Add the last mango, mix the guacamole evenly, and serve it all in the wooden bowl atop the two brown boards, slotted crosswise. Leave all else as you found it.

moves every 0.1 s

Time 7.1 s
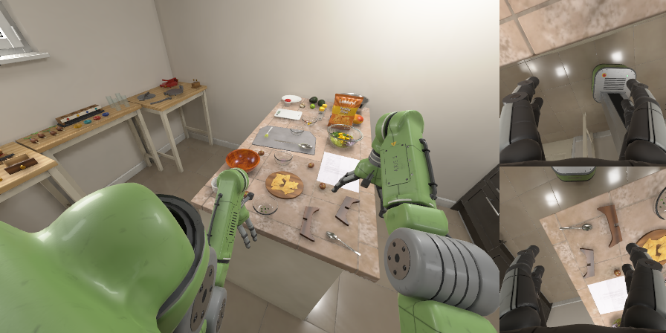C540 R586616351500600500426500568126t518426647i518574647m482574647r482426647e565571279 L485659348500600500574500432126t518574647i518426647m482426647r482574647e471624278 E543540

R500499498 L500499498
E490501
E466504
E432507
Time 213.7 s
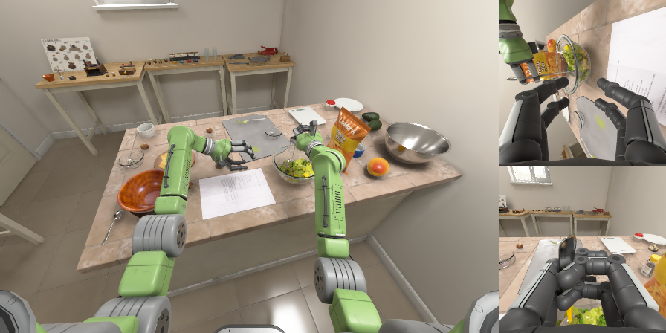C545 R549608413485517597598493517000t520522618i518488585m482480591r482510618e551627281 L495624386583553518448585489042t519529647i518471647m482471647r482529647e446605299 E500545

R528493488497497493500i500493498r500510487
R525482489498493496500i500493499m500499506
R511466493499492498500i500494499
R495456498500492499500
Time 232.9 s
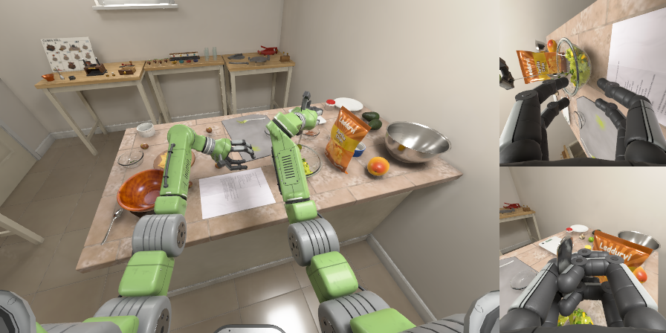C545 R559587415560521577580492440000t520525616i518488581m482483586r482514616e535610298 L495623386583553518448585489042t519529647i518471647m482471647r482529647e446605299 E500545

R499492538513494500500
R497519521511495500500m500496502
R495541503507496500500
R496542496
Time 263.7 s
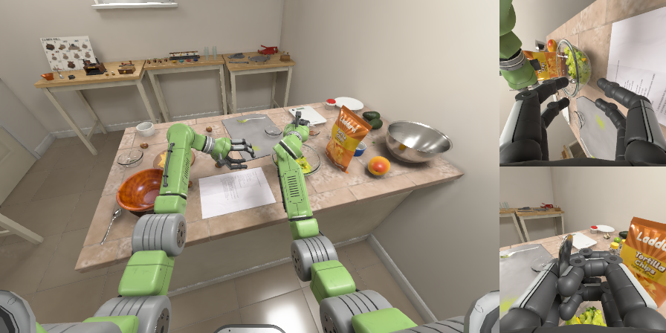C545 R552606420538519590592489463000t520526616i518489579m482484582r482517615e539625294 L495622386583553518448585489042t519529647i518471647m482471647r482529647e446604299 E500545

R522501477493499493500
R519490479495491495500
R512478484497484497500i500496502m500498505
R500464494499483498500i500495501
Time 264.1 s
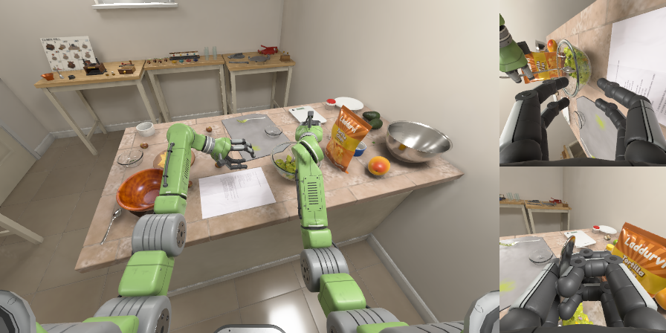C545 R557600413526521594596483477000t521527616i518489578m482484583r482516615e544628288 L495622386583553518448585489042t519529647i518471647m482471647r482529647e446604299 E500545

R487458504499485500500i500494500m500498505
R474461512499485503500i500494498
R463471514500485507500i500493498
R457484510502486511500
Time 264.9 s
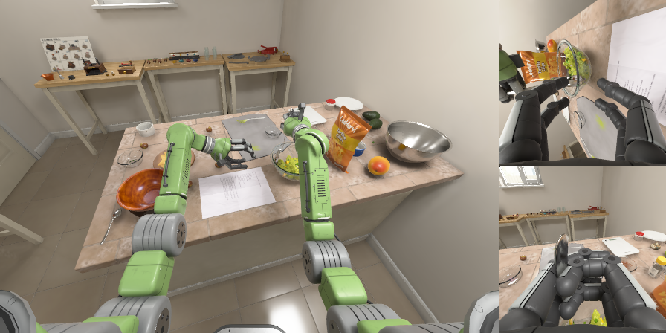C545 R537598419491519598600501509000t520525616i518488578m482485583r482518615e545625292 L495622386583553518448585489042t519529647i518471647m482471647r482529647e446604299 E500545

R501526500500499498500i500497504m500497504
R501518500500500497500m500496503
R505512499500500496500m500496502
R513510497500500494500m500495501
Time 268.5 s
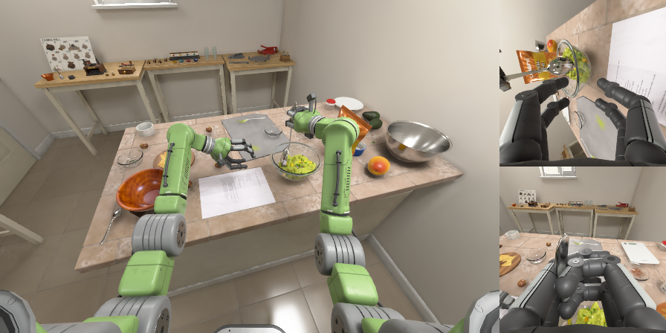C545 R535588410464526590592497538000t520525616i518488578m482484583r482517615e552619294 L495622386583553518448585489042t519529647i518471647m482471647r482529647e446604299 E500545

hold
hold
hold
hold
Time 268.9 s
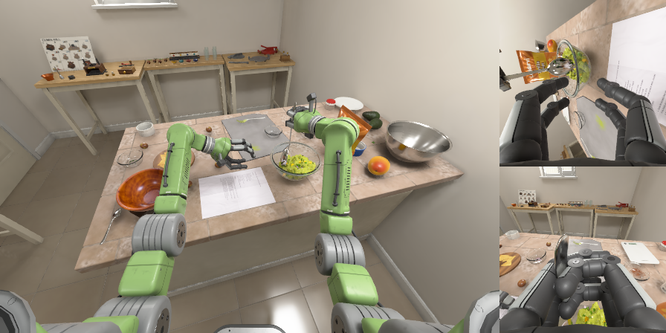C545 R535588410464526590592497538000t520526616i518488577m482484583r482517615e552619294 L495622386583553518448585489042t519529647i518471647m482471647r482529647e446604299 E500545

hold
hold
hold
hold
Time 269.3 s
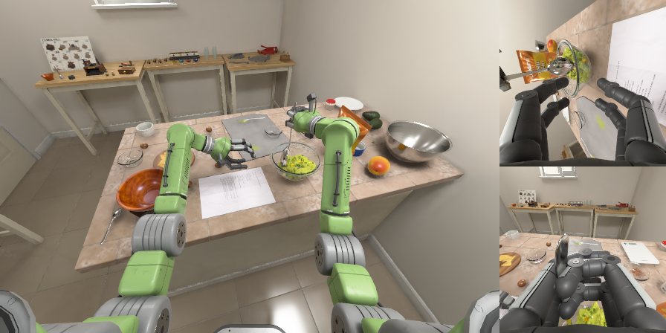C545 R535588410464526590592497538000t520526616i518488578m482484583r482517615e552619294 L495622386583553518448585489042t519529647i518471647m482471647r482529647e446604299 E500545

hold
hold
hold
hold
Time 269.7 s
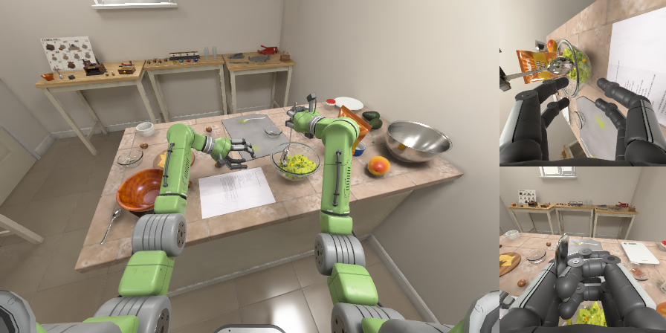C545 R535588410464526590592497538000t520525616i518488578m482484583r482517615e552619294 L495622386583553518448585489042t519529647i518471647m482471647r482529647e446604299 E500545

hold
hold
hold
hold
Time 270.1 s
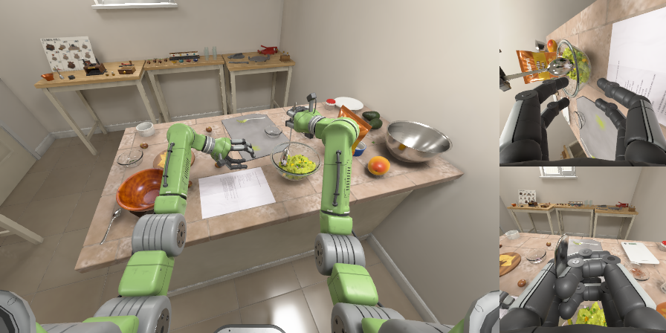C545 R535588410464526590592497538000t520526616i518488577m482484583r482517615e552619294 L495622386583553518448585489042t519529647i518471647m482471647r482529647e446604299 E500545

R497519503497497501500e501499497 Le500493501
R494537507496496503500
R496538506499497502500
R498530503502499499500
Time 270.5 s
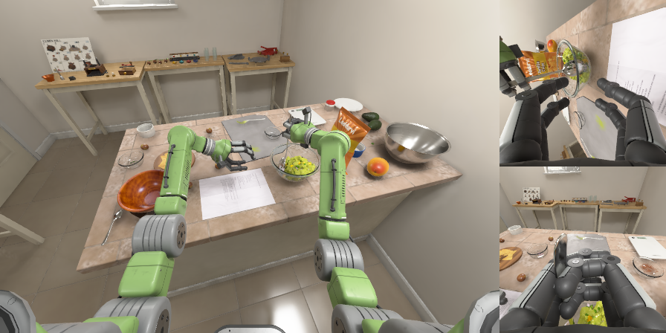C545 R533603413460527587591499542000t520526616i518488577m482485583r482517615e552623292 L495624386583553518448585489042t519529647i518471647m482471647r482529647e446605299 E500545

R501520502503500498500i500497505m500497503
R504514502504501498500i500498506m500496503
R510509504504501497500i500499507m500496502
R516508506504500495500m500495501
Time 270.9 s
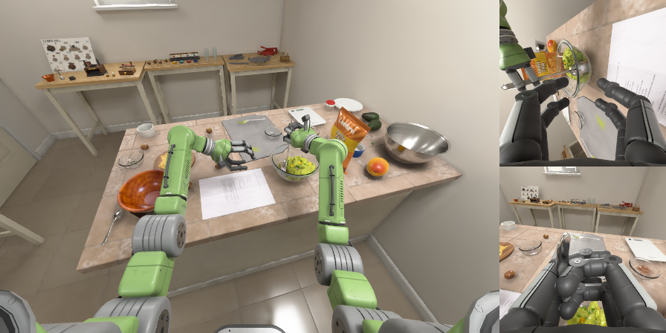C545 R536608415461524589591493541000t520526616i518489578m482485583r482517615e552626290 L495624386583553518448585489042t519529647i518471647m482471647r482529647e446605299 E500545

R522505509505500492500i500498505
R526500512506500491500i500497504m500497504
R527491514504500493500
R525479513
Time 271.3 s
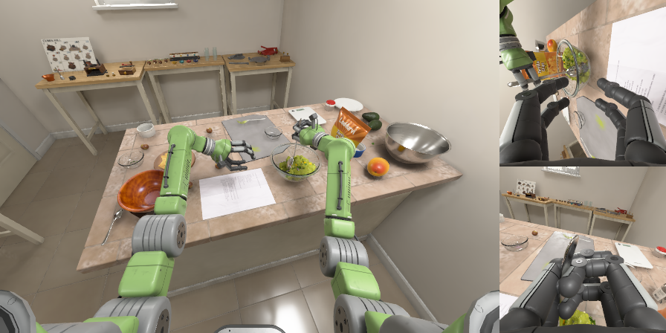C545 R546607421463522590590482541000t521528616i518490578m482483583r482516616e556624293 L495624386583553518448585489042t519529647i518471647m482471647r482529647e446605299 E500545

R515466506
R502457499500500499500
R495457497502500497500
R495466499504500494500
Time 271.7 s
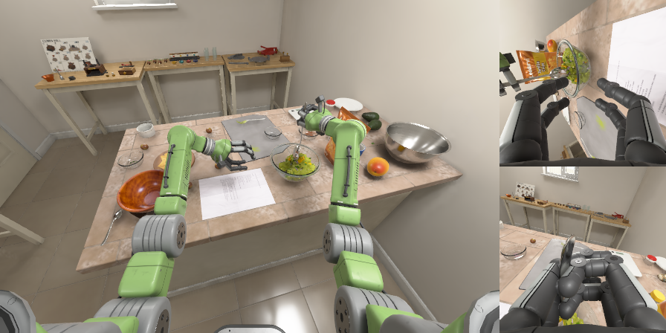C545 R547591422464521591589479540000t521527616i518490578m482484583r482516615e558617299 L495624386583553518448585489042t519529647i518471647m482471647r482529647e446605299 E500545

R505479509505500492500
R515494515506500492500
R518515504506500494500
R516533490504500496500
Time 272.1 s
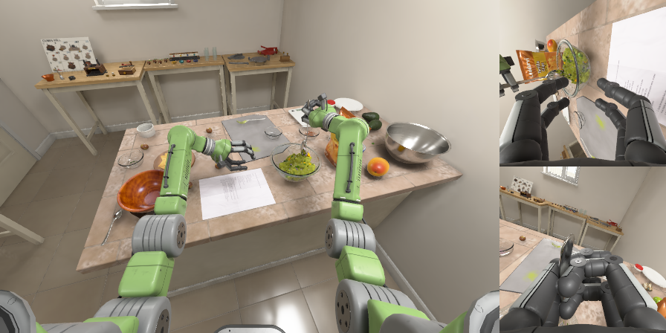C545 R553592425466517593587468538000t521527616i518490578m482484583r482517615e560615301 L495624386583553518448585489042t519529647i518471647m482471647r482529647e446605298 E500545

R509536488500500498500i500496502m500497505
R501530493498500500500i500495501
R495525497496500502500i500494500
R490521498496500503500i500494498
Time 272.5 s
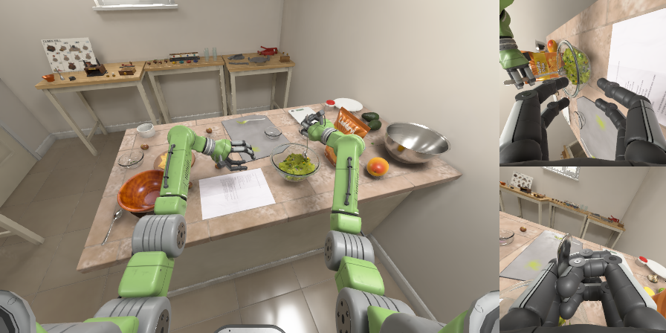C545 R553604423466519592587470539000t521526616i518488578m482484583r482517615e559622296 L495624386583553518448585489042t519529647i518471647m482471647r482529647e446605299 E500545

R485516497496500504500i500493498
R481513494495500505500m500497504
R478509489494499508500
R474504485494499510500
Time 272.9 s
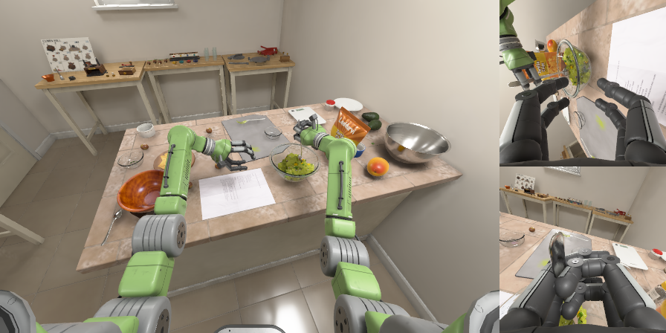C545 R545609420464523590589480541000t520525616i518487578m482487583r482519615e556624293 L495624386583553518448585489042t519529647i518471647m482471647r482529647e446605299 E500545

R474493484496505508500i500498505m500495501
R478481486498510505500i500498506m500494499
R491466493500512502500i500499507m500493498r500507487
R507456500500511501500
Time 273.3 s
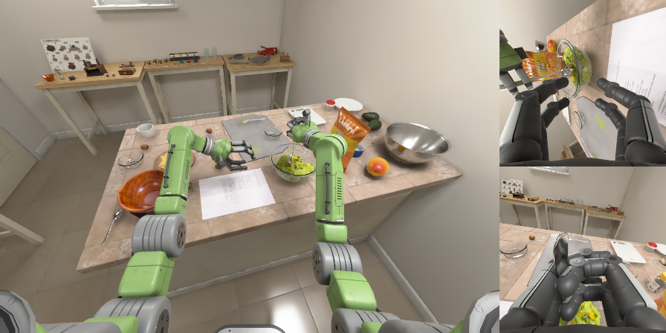C545 R540600416475524594594484529000t520526616i518489579m482485582r482518615e551624290 L495624386583553518448585489042t519529647i518471647m482471647r482529647e446605299 E500545

R524457505500510498500i500498505m500493498r500508487
R536468507500510494500i500497504e507485518 Le500498502
R542482505501509489500i500496502m500498505
R541496501501508487500i500495501
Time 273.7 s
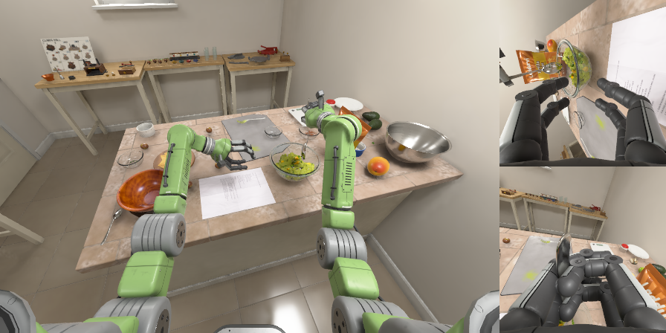C545 R556588419490525596595473516000t521527616i518489578m482485582r482518615e553618296 L495623386583553518448585489042t519529647i518471647m482471647r482529647e446604299 E500545

R529509493501507490500i500494499
R515521488501505494500i500493498
R504529492500503498500
R498533499500501501500i500493498
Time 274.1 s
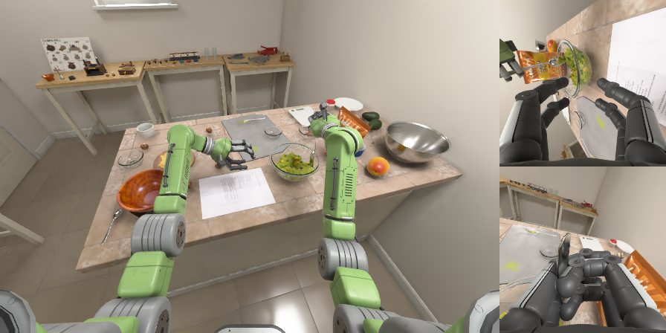C545 R562597417498524597594467510000t521526616i518489578m482485582r482518615e554623292 L495623386583553518448585489042t519529647i518471647m482471647r482529647e446604299 E500545

R493531503500500503500
R490526504500500504500
R484519504500500505500
R479513503500499506500
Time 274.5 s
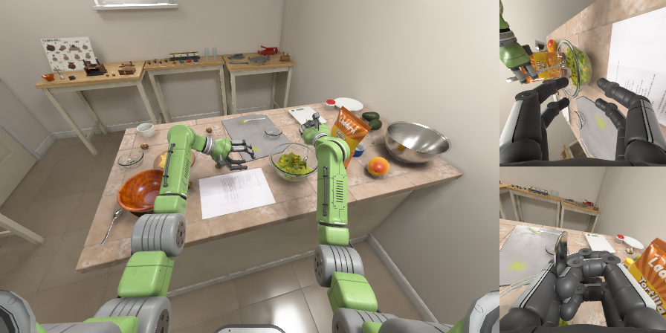C545 R556607419496524597596474510000t520525616i518488578m482485582r482518615e552626289 L495623386583553518448585489042t519529647i518471647m482471647r482529647e446604299 E500545

R474508502500498508500i500497505
R470502501501499510500m500497503
R471493501501507508500i500498506m500495501
R476481501501515505500m500494500
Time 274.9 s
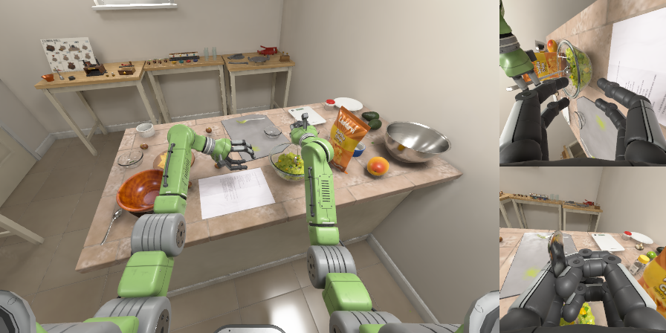C545 R545607420500524597599483505000t520526616i518487578m482488581r482520615e547626289 L494623386583553518448585489042t519529647i518471647m482471647r482529647e445604299 E500545

R490465498501517503500i500497505m500493498
R507456495501516501500
R524459489498515499500
R535467483496515496500i500496503m500497505
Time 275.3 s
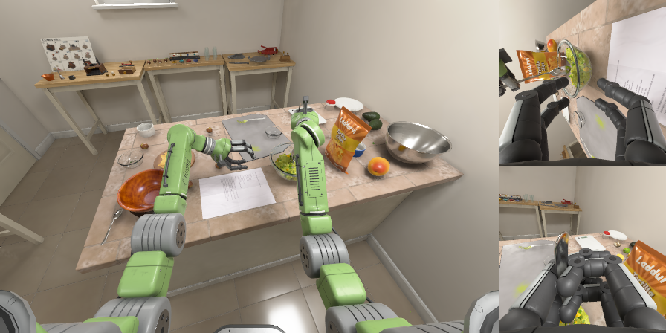C545 R552591417522525594597482482000t520526616i518489578m482485580r482519615e543620294 L495623386583553518448585489042t519529647i518471647m482471647r482529647e446604298 E500545

R537482476493514493500
R533496473492512490500i500495502
R525510479494510492500i500495501
R516522489496508495500
